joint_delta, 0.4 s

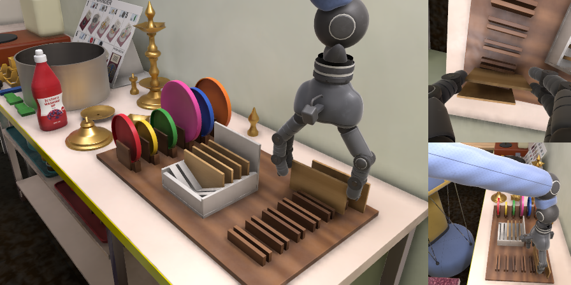R joints 110 18 -126 85 -62 21 27, 871 -94 83, -1 0 -100, -64 76 0, 109, tips 0 -68 177, 15 60 178, -15 66 178. Torso joints 556. Camera 580 -655 471, 16 87 -47, 98 -18 0

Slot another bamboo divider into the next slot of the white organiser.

R555524513566479517530484t500507500i500497500m500489500
